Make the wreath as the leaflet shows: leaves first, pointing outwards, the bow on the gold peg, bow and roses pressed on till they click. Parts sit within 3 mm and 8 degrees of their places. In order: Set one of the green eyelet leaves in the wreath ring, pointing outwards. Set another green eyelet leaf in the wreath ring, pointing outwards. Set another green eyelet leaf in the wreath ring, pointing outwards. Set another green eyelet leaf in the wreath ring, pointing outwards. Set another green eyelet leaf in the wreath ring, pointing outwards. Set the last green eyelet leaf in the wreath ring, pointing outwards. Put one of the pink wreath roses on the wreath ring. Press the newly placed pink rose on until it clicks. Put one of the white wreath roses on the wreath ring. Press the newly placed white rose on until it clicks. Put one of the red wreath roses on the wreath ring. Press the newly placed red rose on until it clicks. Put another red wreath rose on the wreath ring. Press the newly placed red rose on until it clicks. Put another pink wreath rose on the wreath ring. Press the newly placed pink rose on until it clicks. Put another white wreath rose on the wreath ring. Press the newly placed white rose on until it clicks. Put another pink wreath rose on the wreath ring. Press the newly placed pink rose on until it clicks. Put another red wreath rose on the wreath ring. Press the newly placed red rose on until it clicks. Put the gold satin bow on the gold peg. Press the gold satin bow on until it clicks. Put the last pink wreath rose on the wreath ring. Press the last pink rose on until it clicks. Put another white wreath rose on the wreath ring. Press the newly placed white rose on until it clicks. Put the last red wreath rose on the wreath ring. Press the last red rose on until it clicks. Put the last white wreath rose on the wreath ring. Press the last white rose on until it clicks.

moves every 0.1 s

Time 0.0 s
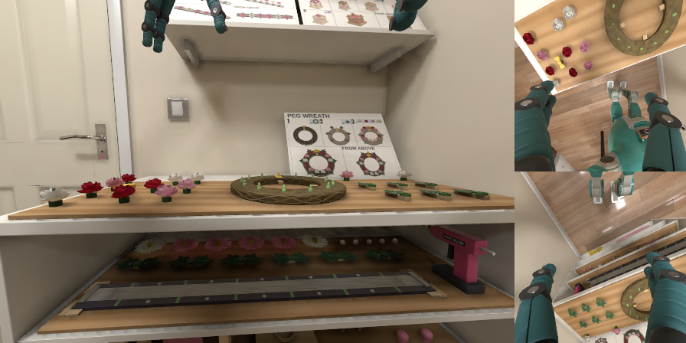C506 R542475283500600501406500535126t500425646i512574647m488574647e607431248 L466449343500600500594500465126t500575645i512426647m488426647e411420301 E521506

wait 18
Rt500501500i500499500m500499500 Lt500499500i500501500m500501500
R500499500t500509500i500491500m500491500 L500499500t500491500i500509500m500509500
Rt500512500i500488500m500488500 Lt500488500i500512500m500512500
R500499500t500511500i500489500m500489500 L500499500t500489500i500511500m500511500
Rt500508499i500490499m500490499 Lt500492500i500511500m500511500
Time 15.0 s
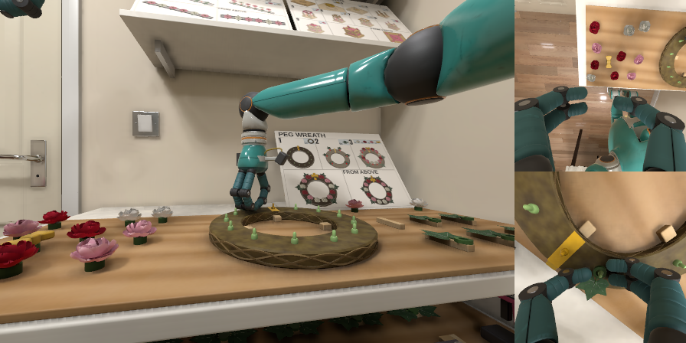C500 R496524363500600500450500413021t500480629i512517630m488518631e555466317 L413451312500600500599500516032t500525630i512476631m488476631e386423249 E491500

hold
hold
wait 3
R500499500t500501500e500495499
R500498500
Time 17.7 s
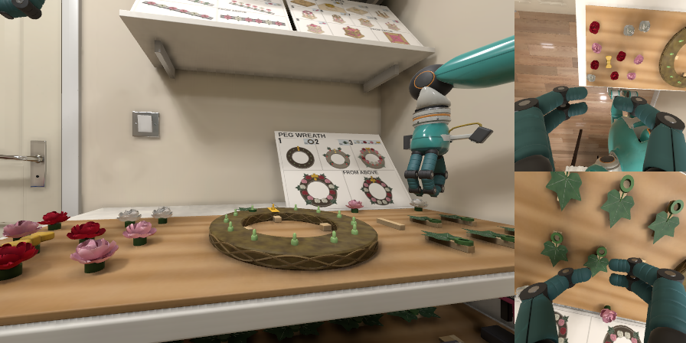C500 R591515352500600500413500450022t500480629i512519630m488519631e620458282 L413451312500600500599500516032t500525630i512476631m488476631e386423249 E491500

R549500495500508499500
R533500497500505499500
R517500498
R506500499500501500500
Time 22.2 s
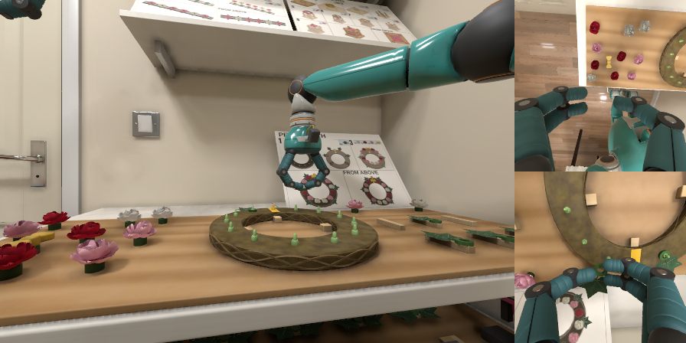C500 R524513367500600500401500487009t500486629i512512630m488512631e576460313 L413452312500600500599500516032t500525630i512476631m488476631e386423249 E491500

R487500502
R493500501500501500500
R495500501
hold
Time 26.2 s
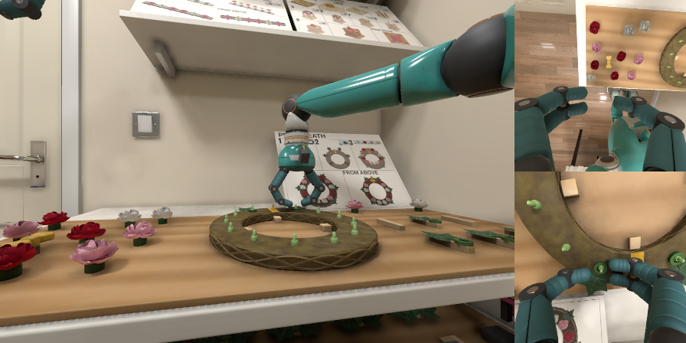C500 R522523368500600500400500492023t500479629i512519630m488520631e574464314 L413452312500600500599500516032t500525630i512476631m488476631e386423249 E491500

R502484498
R509482491500498500500
R522486479500495500500e531488489
R535491468500493500500e547490482
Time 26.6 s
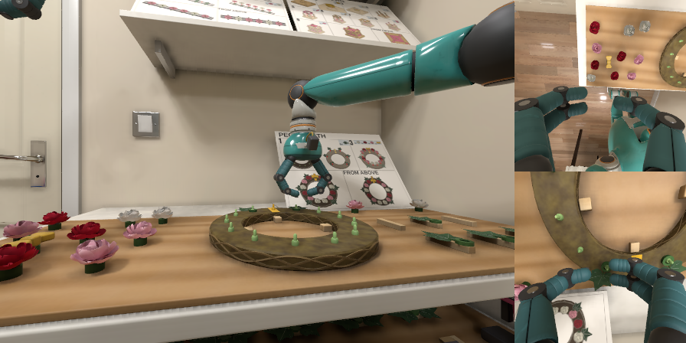C500 R527516364500600501401500489023t500479629i512519630m488520631e581460312 L413452312500600500599500516032t500525630i512476631m488476631e386423248 E491500

R542496460500492500500e553492475
R545500456499491500500
R546500455499491500500
R546501455499491500500
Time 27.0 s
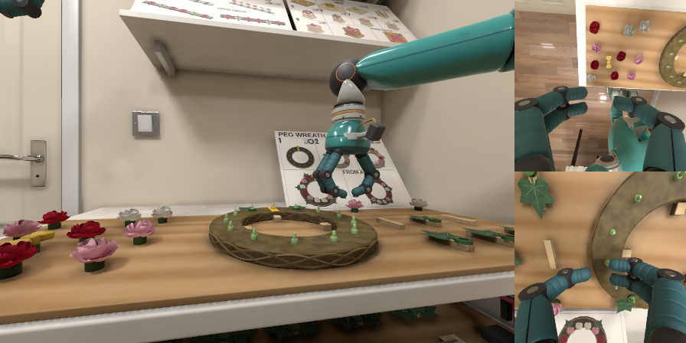C500 R545515345500600501403500476023t500479629i512519630m488520631e605457299 L413451312500600500599500516032t500525630i512476631m488476631e386423249 E491500

R546500455499490500500
R545500456499490500500
R543500459499491500500
R535501466499493500500
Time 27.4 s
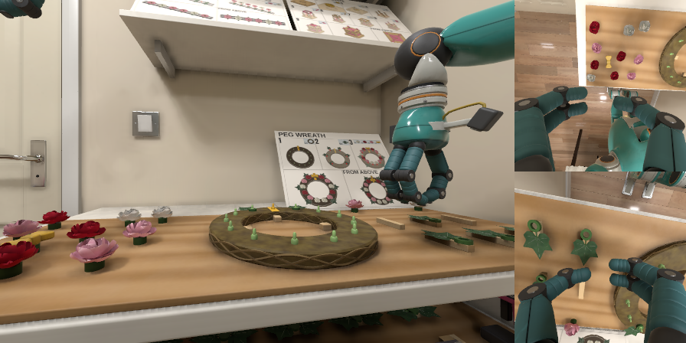C500 R565515326500600501407500462023t500479629i512519630m488520631e623455278 L413451312500600500599500516032t500525630i512476631m488476631e386423249 E491500

R524500477499495500500
R513500487
hold
R501500500500500499500
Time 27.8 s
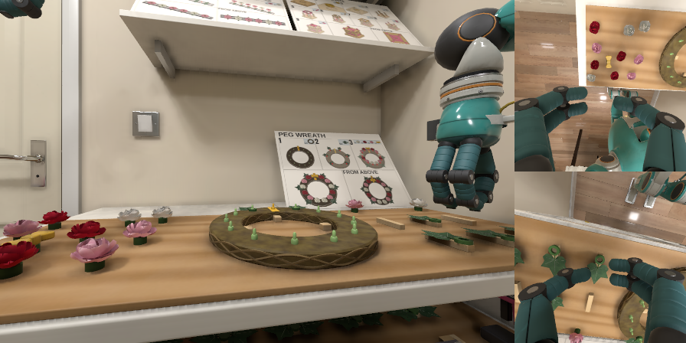C500 R572515319500600500409500458023t500479629i512519630m488520631e627454268 L413451312500600500599500516032t500525630i512476631m488476631e386423249 E491500

hold
hold
hold
R500507500500497500500
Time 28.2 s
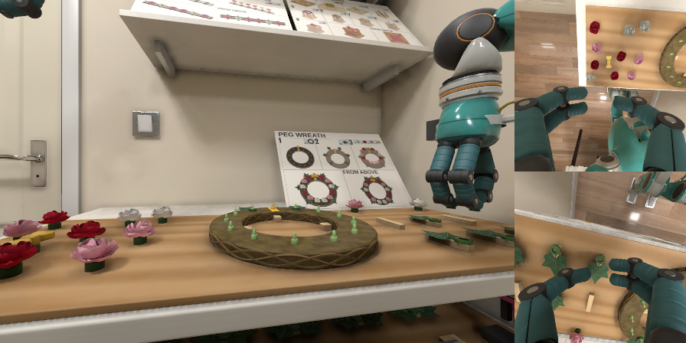C500 R572515319500600500409500458023t500479629i512519630m488520631e627454269 L413451312500600500599500516032t500525630i512476631m488476631e386423249 E491500

R501514501500495500500
R501520501500495501500
R501522501500496501500
R501520500
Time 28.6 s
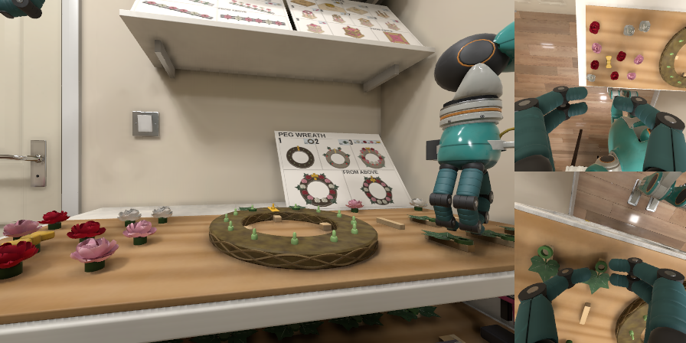C500 R573524320500600500412500452023t500479629i512519630m488520631e627455269 L413451312500600500599500516032t500525630i512476631m488476631e386423249 E491500

R500515500
R500509500
hold
R500500500
hold
Rt500506500i500496500m500495499
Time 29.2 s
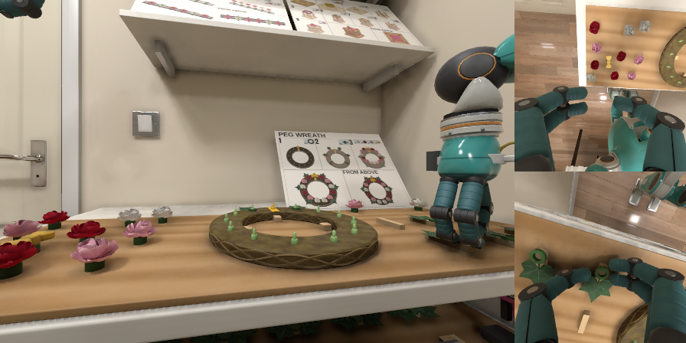C500 R573527320500600500413500452023t500479629i512519630m488520631e627456270 L413451312500600500599500516032t500525630i512476631m488476631e386423249 E491500

Ri500495500
R500501500m500495499
Rt500503500i500495500m500495500
Rt500502500i500495500m500495500
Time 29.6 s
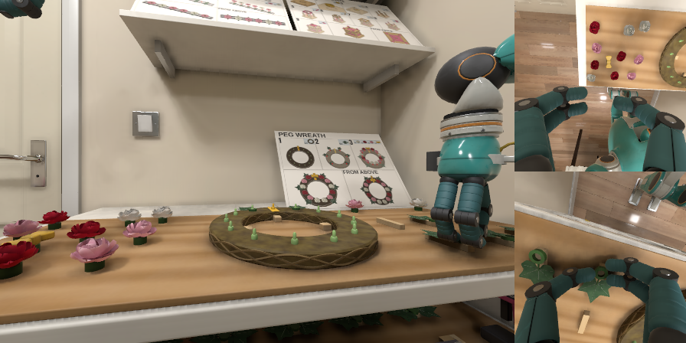C500 R573527320500600500413500452012t500485629i512514630m488515630e627456270 L413451312500600500599500516032t500525630i512476631m488476631e386423249 E491500

Rt500498500i500500499m500499500
Rt500500498i500500499m500498498
Rt500501498
Rt500503499i500498500m500497499
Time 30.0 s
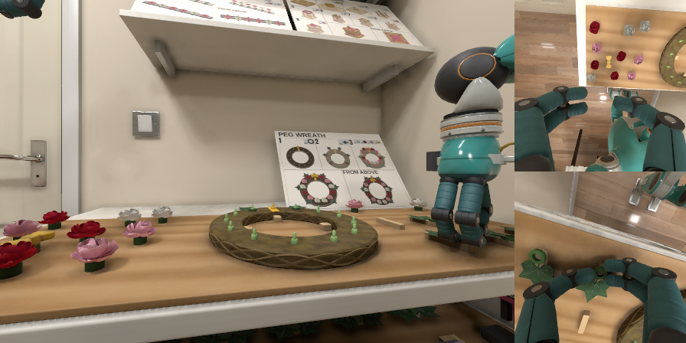C500 R573527320500600500413500452011t500485628i512512630m488514630e627456270 L413451312500600500599500516032t500525630i512476631m488476631e386423249 E491500

hold
R500499500
R500492500
R498482500500499500500t500503499m500496498
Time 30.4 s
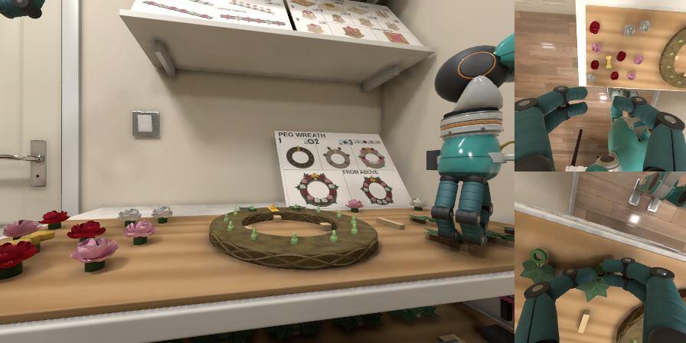C500 R573526320499600500413500452010t500485629i512511630m488514631e627456269 L413451312500600500599500516032t500525630i512476631m488476631e386423249 E491500

R491469502500495499500i500499500
R481463504500490500500e491493514
R467474508500483500500e484495527
R456490511500478500500
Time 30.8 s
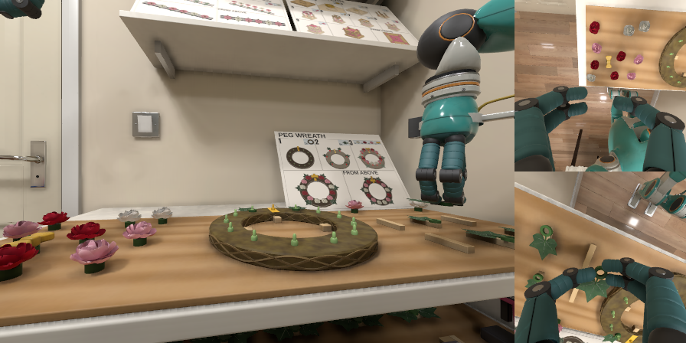C500 R564513322500600500421500439009t500486629i512510630m488514631e624454276 L413451312500600501599500516032t500525630i512476631m488476631e386423249 E491500

R450499512500475500500
R449499512500474500500
R449500511500474500500
R448500512500474500500e462503536
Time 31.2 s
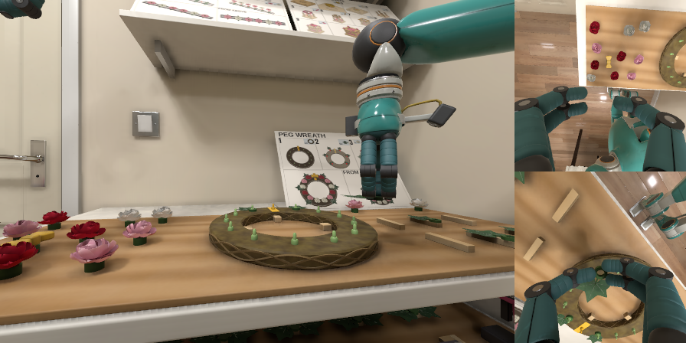C500 R542512327500600500450500413009t500486629i512510630m488514631e609456294 L413451312500600500599500516032t500525630i512476631m488476631e386423249 E491500

R449500512500474501500e457501533
R449500512500474501500e456501529
R449501512501474501500
R449501511501474500500
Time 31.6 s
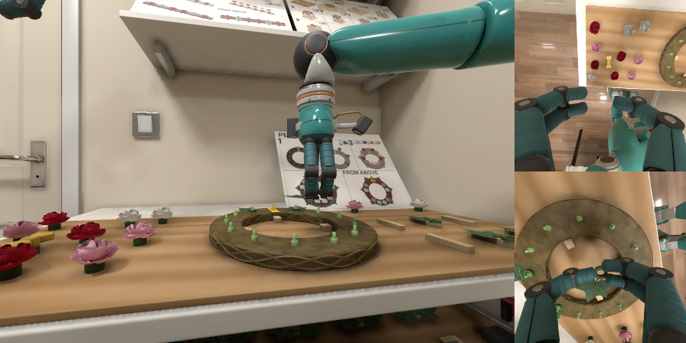C500 R519513332500600499488499401009t500486629i512510630m488514631e590457308 L413452312500600500599500516032t500525630i512476631m488476631e386423249 E491500

R449499512501475500500
R449499512500475501500
R453500511500476501500
R458500510501479501500e458502507
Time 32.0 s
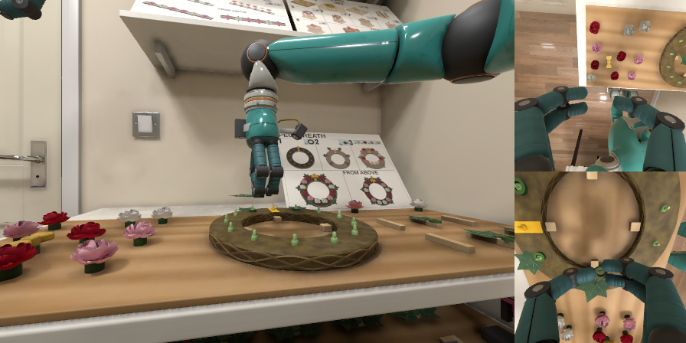C500 R497513337500600499525499403009t500486629i512510630m488514631e568460315 L413452312500600500599500516032t500525630i512476631m488476631e386423249 E491500

R468500507501484501500e469499503
R478500505501489501500e479498501
R486500503500493500500t500503500m500495498e484501501
R491500502500495500500e489502501
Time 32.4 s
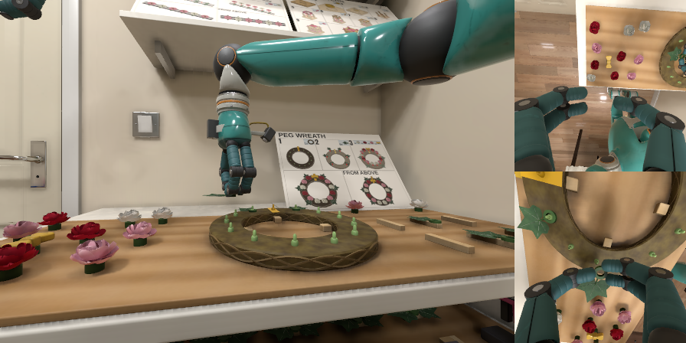C500 R486513340500600500543499410009t500486629i512510630m488514631e557460316 L413451312500600500599500516032t500525630i512476631m488476631e386423249 E491500

R494500501e495500500
R496499501501498501500
hold
hold
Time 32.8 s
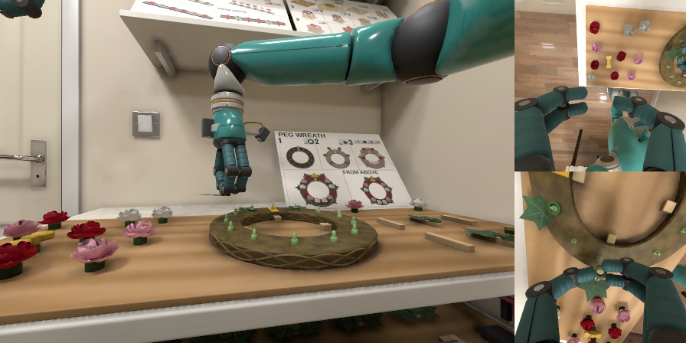C500 R484512340500600500546500411009t500486630i512510630m488514631e555460316 L413451312500600500599500516032t500525630i512476631m488476631e386423249 E491500

hold
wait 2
R501503501500501500500
R501507501
R501512501500502500500
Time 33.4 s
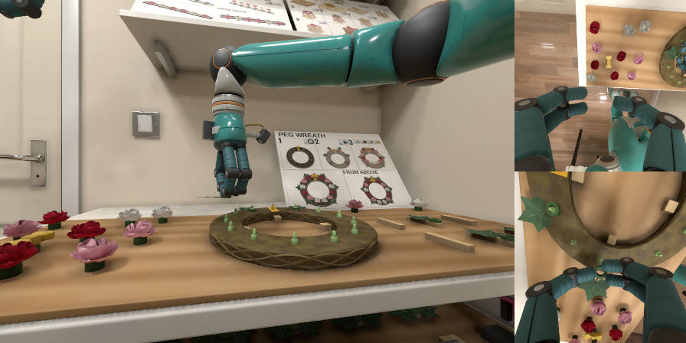C500 R485514340500600500546500411009t500486630i512510630m488514631e556460316 L413451312500600500599500516032t500525630i512476631m488476631e386423249 E491500

R501515502
R500515501
R500513500
R500510500
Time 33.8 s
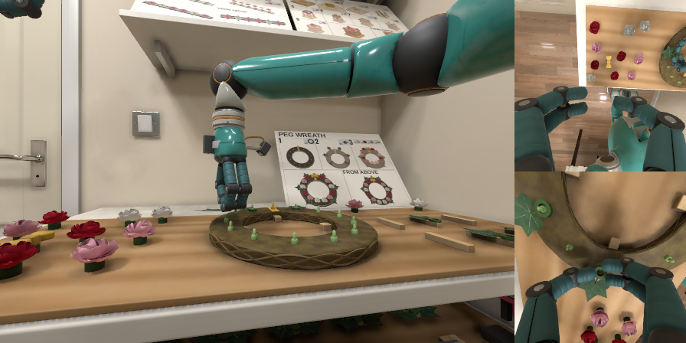C500 R485520341500600500544500410009t500486630i512510630m488514631e556464316 L413451312500600500599500516032t500525630i512476631m488476631e386423249 E491500

R500508500
R500507500
R500506500
R500504500t500504498i500499500
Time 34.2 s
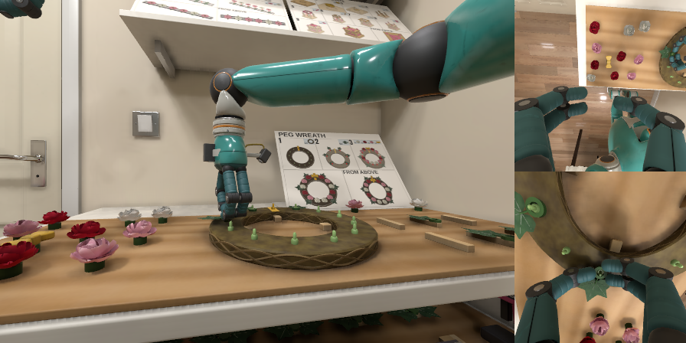C500 R485523341500600500544500410009t500486630i512510630m488514631e556466317 L413451312500600500599500516032t500525630i512476631m488476631e386423249 E491500

R500503500
hold
hold
hold
